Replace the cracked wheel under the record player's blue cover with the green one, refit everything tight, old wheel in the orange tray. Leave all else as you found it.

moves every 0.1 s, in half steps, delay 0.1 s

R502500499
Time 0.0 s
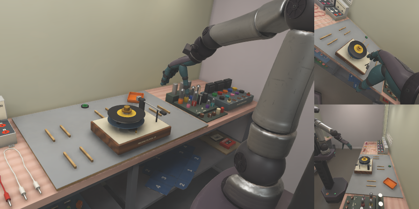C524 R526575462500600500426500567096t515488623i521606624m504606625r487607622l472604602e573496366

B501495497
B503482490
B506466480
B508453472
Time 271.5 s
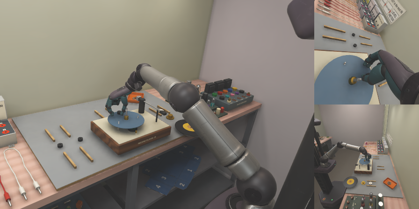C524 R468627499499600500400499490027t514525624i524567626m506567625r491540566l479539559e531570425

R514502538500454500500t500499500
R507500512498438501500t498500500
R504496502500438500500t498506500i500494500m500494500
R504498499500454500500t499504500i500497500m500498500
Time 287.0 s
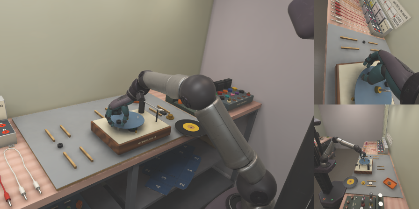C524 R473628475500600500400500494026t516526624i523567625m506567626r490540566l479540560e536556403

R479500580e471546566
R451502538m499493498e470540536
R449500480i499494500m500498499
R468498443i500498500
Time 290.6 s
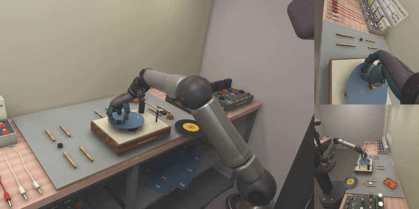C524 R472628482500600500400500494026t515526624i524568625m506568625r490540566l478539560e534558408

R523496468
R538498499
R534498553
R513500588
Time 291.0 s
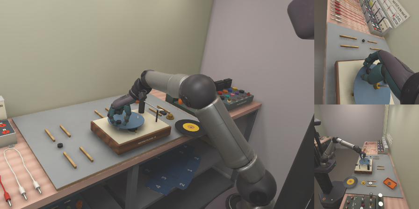C524 R475628477500600500400500494026t515526624i524568625m507568625r490540566l478539560e537556404

R477502579m499493499e467550564
R451502538m499491498e466544534
R449500480i499493499m500498500
R468496443i500498500m500501500
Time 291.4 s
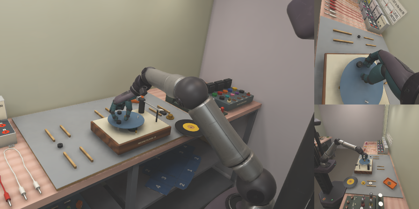C524 R472628489500600500400500494026t515526624i524569625m506567625r490540566l478539560e533562413

R494496421
R512498417t502501500m500499500
R536498446t508511498i499497499m500496499r500500499l501500499
R558498501t507523495i499493498m499492497r500500497l501500497e519482495
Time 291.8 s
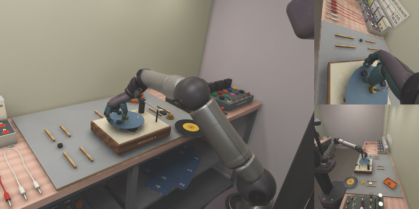C524 R470628479500600500400500494033t509519625i524567625m507567625r490540566l478539560e534558405

R557500572t504525492i499489497m499489496e499512545
R528500602t500494502i501503501m500502501r500500501l500500501e480538576
R483502589t499487504i501506502m499500501l500500502e471548568
R454504548e470542538
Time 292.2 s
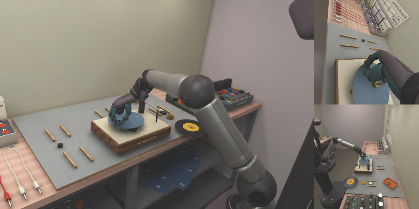C524 R475627481499600500400499492008t517543620i523560624m508571627r490540564l479539558e535558408

R452512493e478520495
R465502446
R493494417
R510494416t501498500i500501500m500502500
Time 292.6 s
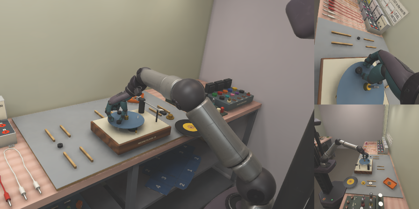C524 R468628485500600500400500494023t514528624i524566625m506565625r490540566l479539559e532562411

R518496459t511499501
R523496509498496501500t519502502i500503500m500503500
R521500547500484500500t508503500e490524550
R515502540500466500500t501500500
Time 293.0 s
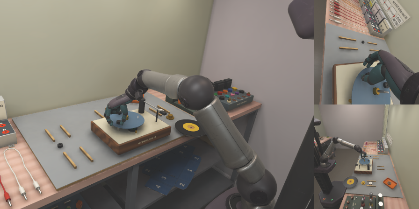C524 R470627477500600500400500493028t515524625i524567625m506567626r490540566l479539559e535557405

R507500515500456500500t498500500m500501500
R506496501500454500500t498507500i500494500m500494500
R504496499500466500500t499504499i500497500m500498499
R503500497500480500500t500513497i499494499m500493498r500500498l500500499
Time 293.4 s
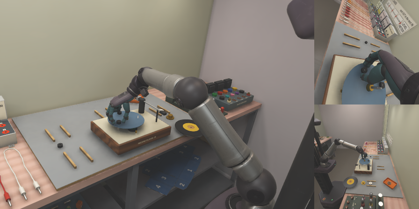C524 R472628482500600500404500472026t516526625i524568626m506567626r490540566l479539559e533561414

R502500499t499500500i500494500m500495500r500500501l500500501
Rt499498500i500495500m500497501r500500501l500500501
Ri500501500m500497501
Rt500508498i499497499m500498499r500500499l500500499
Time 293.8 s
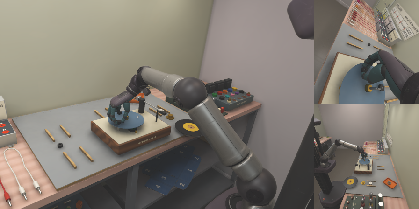C524 R472628482500600500407500464018t515528624i524561626m506561625r490540566l479539560e533563416

Rt501518496i499492498m500494497r500500497l501500497
R503498500498502501500t501515496i499493498
R503498500498518501500t501516495i499492497m500494497r500500497l501501497
R502498499500534500500t501519493i498491496m499492496r500500497
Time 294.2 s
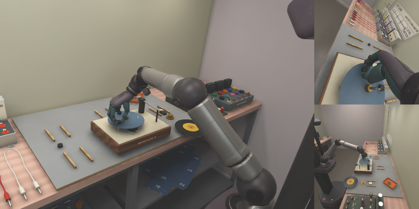C524 R472628482500600500407500464014t516531624i524560625m506560625r490540564l479539557e533563416

R502498499500550500500t502522492i498489496m499491496r500500497l501500498e501480452
R502498499500554500500t503523492m499490495r500500497l500500498
R501498502501558502500t505526490i498488496m500489495r500500497l500500498
R501500502501558502500t507529488i498488495m500487494l500500498
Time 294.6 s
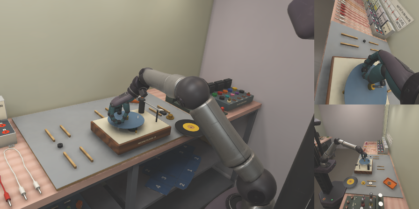C524 R472628482500600500401500487013t513531624i524559625m506560624r490540560l479540555e534560410

R501498502500558500500r500501498l500501498e497490443
R501498502500554500500t510529488r500501498l500501498
R501498502500538500500i497490496m498486493
Rt513528488r499501499l500501499
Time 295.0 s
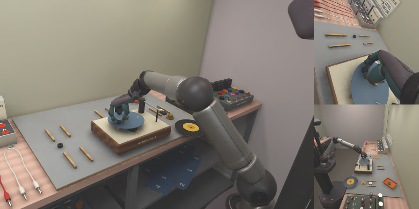C524 R472628482500600500402500520012t509532623i524557624m507560625r490541558l479541552e534557401

Rt515528488
hold
Rt515528488i497489495r500502499
R503498500500500500500
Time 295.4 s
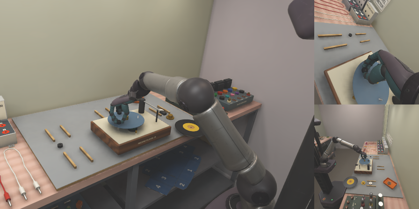C524 R472628482500600500404500528011t509532623i524557624m506560625r490541557l478541551e534557399

Rt516529488
hold
hold
R503498500500500500500
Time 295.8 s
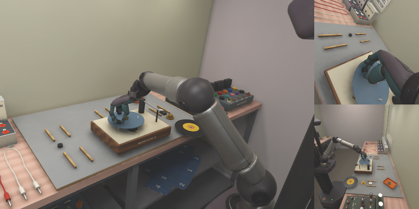C524 R472628482500600500404500528012t510532623i524558624m505560625r490543556l478542551e534557399

hold
Rt516529488i497487495
hold
Rt515528488m500487494
R502498499500504500500t508514496i498494498m500494497
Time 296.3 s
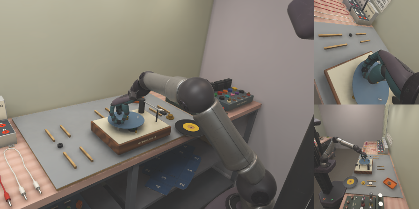C524 R472628482500600500404500527012t511532623i524558624m505560625r490543556l478542551e534557399

R500498500500508500500t499500500i500500499m499500500
Rt499498500i500502500m500502500
R501498502501506502500t501496500i500504500m500504500
Rt503492500i500510501m500510500r500498502l500499501
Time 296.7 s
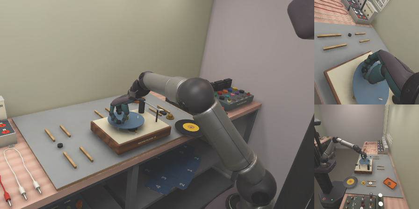C524 R472628482500600499404500530015t509530624i525559624m505561625r490543556l478542551e534557398

Rt505492500i500510500m500508500r500497504l501497503
Rt504495501i499507501r500498506l501498505
Rt502499501m501502501r500499504l500499503
R502480499l500500502
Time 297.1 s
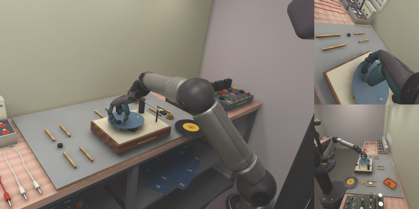C524 R472628482499600500405499531033t514522624i524570625m505570625r490540560l479539554e534557398

R497452497t501501500r500500502l500500502
R468438490500502500500r500500502
R428446479500504500500r500500502l501500502e474522491
R384470467499506498500r500500502l501500502e450546490
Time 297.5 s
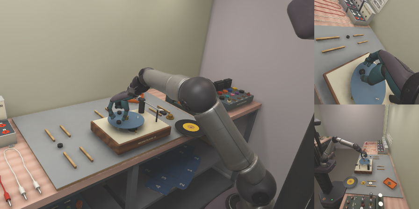C524 R471622481499600500405499531033t515522624i523571626m506571626r490540563l478539557e535556397

R356488459502508499500r500500502e437562493
R344498453500508500500l500500501e434572503
R341500453501508502500r500500501l500500501e435582515
R345512452500508503500e435590525
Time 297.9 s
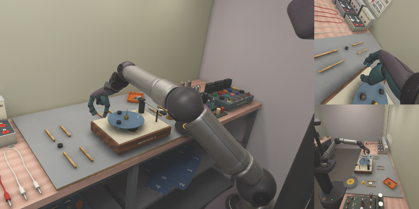C524 R448618475500600500406500535033t515523624i523571626m506571626r490540565l479539559e526565396

R354528453501508502500
R378558454
R407588458
R441602466498502501500
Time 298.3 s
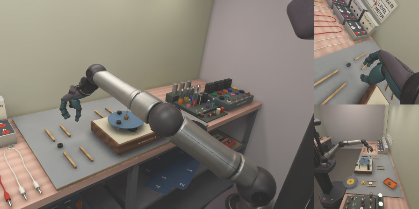C524 R422623467501600501408500539033t515523624i523571626m506571626r490540566l479539560e515580401

R463598474
R480572483
R492540491
hold
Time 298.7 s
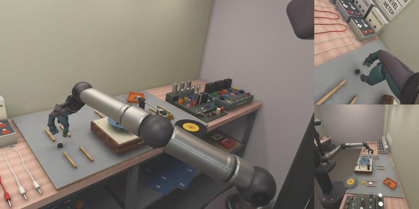C524 R414639462501600500408501540033t515523624i523571626m506571626r490540566l479539560e511590401

hold
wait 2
R503500500t500499500i500501500m500501500
R504516502
R504532502501500502500e492516491
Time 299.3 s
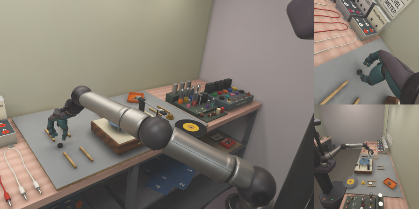C524 R413641461500600500408500540034t515522624i523571626m506571626r490540566l479539560e511590400

R504542502
R503538500
R504534502500502500500
R504528502500504500500t500506500i500493500m500493500
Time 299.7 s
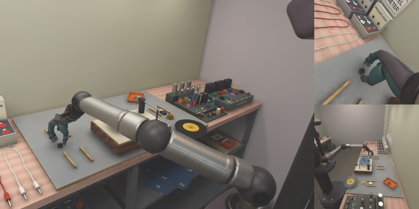C524 R413648462500600500408500540035t515522624i524572626m506572626r490540566l479539560e509592398

R503520500500502500500t500512500i500487500m500487500
Rt500512500i500488500m500488500
R504504499500498500500t500504500m500493499
R504500499t500501499i500498499m500498499
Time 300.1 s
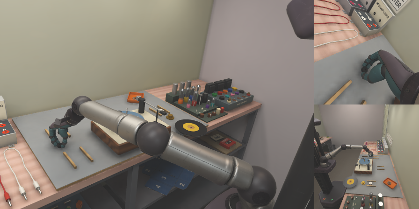C524 R413652462500600500409500541016t515530625i524561626m506562626r490540566l479539560e509594398

Rt501507497i499496498m500496497r500500498l500500498
Rt502513496i499494498m500494497r500500497l501500497
Rt502514496i499493498r500500497
Rr500500497l501501497
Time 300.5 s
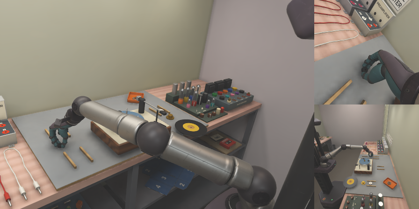C524 R413652462500600500408500540015t515531624i524560625m506560625r490540564l479539558e509594398

Rt501514496r500500497
R503496500m499494497r500500497l500500498
R503486500r500500497l500500498
R503472500
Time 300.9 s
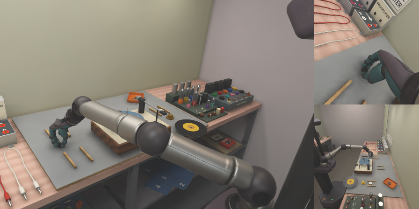C524 R413652462500600500408500540014t515531624i524560626m506560625r490540561l479540555e509594398

R504456502t502513496i498493497m500494498r500501497l500501498
R508440504
R515414508
R520386515r499501499l500501499
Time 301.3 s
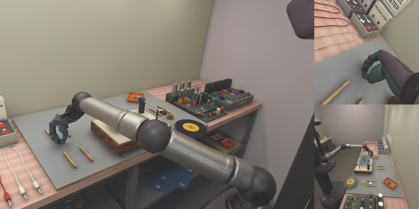C524 R414646462500600500408500540014t515531624i524560625m506560625r490541557l479540552e510592399

R527362519e523462530
R535350523e525460536
R561362532500502500500i499492498r500502499l500501499e531448521
R591388544500504500500e537432500
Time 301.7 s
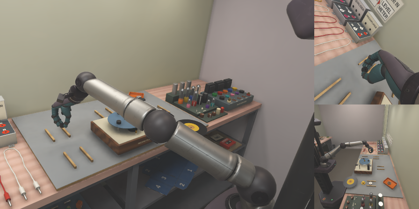C524 R417625465500600500408500540014t515531624i523560625m506560625r490541557l478541552e513585403

R621430555498506501500e542424475
R639464561500508500500
R650488565500508500500
R653498565500508500500
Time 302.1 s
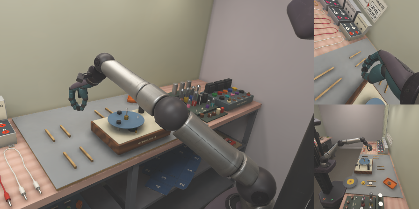C524 R435610474499600500410499543014t515531624i524560626m506560625r490543556l478542551e521572400

R654500566500510500500e548444491
R653500565500510500500e544454500
R653500565500510497500e542460507
R650500565499508498500e543462517
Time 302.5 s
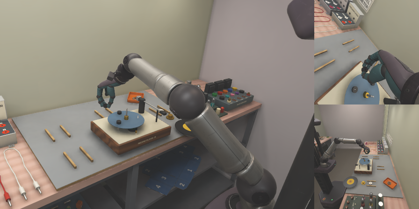C524 R460610485499600500412499548014t515531624i524560626m506560625r490543556l478542551e529561398

R643500563499508498500e539468522
R631502557500508500500e535474523
R598512543
R564526527500504500500
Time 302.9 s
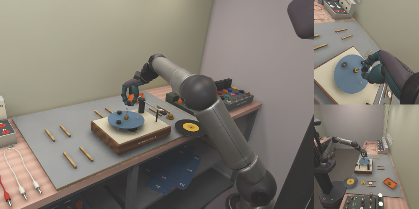C524 R485611496499600500415499552014t515531624i524560626m506560625r490543556l478542551e537555401

R532540513
R514548504
R506552501
R503550500
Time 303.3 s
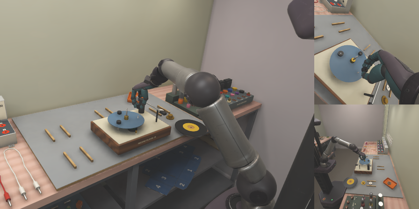C524 R493616500499600500416499554014t515531624i524560626m506560625r490543556l478542551e538554403

R503536500
hold
hold
hold
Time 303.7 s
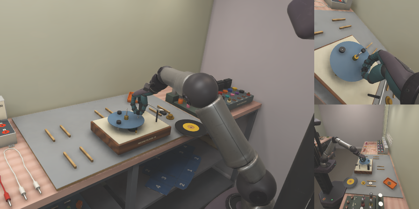C524 R493624500499600500416500554014t515531624i524560626m506560625r490543556l478542551e537555404

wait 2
R502502499
R503506497
R503510497
R504510499
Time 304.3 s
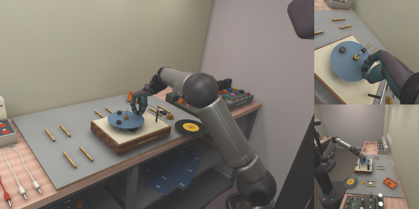C524 R493624500499600500416500554014t515531624i524560626m506560625r490543556l478542551e537555404

R503508500
R503508500e492508499
R503510500
R503512500
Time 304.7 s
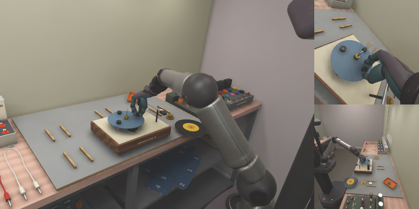C524 R493626500499600500416499554014t515531624i524560626m506560625r490543556l478542551e537555404

R503510500
hold
hold
R502502499502524499500
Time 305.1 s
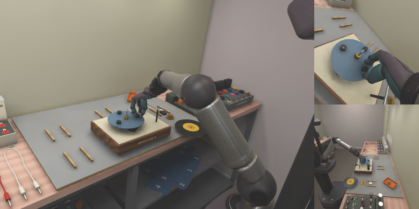C524 R493627500499600500416499554014t515531624i524560626m506560625r490543556l478542551e536556404

R502500499502544499500t502510497i499494498m500496498
R502500499502544499500t501503499i500498499m500499499
R502500499500530500500t500499500i500501500m500501500
Rt501497500i500504500m500503500
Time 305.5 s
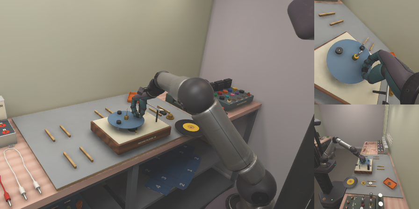C524 R493627500500600501428499569015t514530624i524560625m506561625r490543556l478542551e534557399

R500500497t501496500i500505500m500505500
R486500483500498500500m500504500e493506488
R476498468500494500500t500499500i500505500m500504500r500498502l500499502e492502478
R492498462m500502500r500499504l500499503
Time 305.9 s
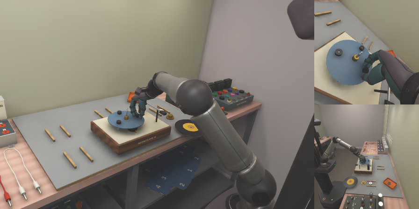C524 R491628499500600500430500572024t515526624i524565625m506566625r490543556l478542551e533558397

R527498473i499502500r500497504l500499503
R564498514r500499505l501498505
R575498552r500500504
R544500575m498493498r500500504l501499504e493516563
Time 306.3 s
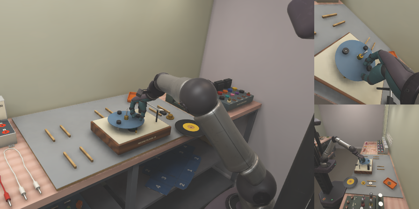C524 R494627495499600500428499570031t515527624i523568625m508577627r490540562l478540556e535556394

R498500569m498487497
R458500530i498491499m500496500r500500502
R439500489i500498500m500500501r500500501l500500501
R437498453r500500501
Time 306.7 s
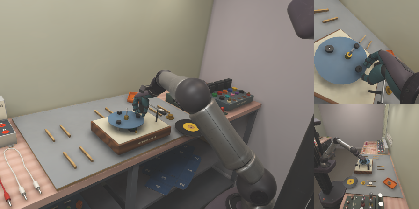C524 R494628505500600500429500570025t515527624i523567625m506566625r490540565l479539559e533559403

R445498434m500501500e488504448
R485498435t510504501e505488446
R539500457t511510500
R590498508t502503500
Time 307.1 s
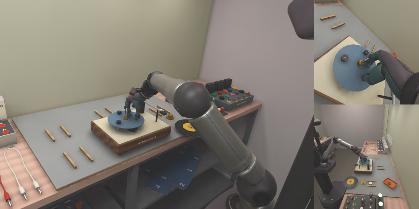C524 R487628495500600501429500570027t515525624i524567626m506567626r490540566l478539559e531559396

R594498550t499500500
R549500574e494512562
R498502569m498488497e472534557
R456500529i498492499m500497499e466536525
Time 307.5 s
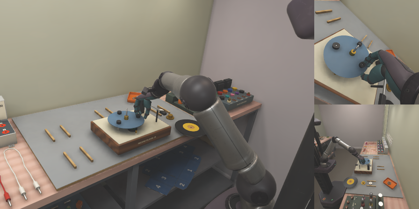C524 R498627502500600500429500570028t515527624i524570626m506568626r490540566l478539559e535555399

R440500488e475524492
R439498452i500500499m500501500e482510463
R445498434i500501500
R485498435t509504500
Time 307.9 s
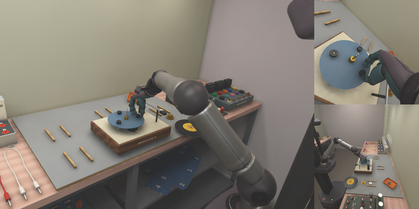C524 R490628502500600500429500571032t506520624i523567625m506567625r490540566l478539559e531560401

R539498457t510510499
R590498508t502503500e535470505
R594498550e522486542
R549500574t498499500
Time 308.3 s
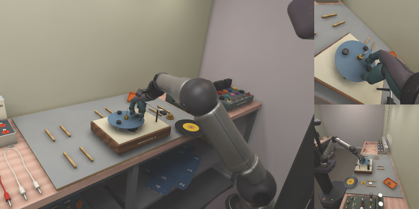C524 R493627495499600500428499570030t516527624i523568626m508576627r490540566l478539559e535556394

R498502569t499499500m499488497
R456502529i498491499m500497500
R439500489i500498499
R437498453e481512461
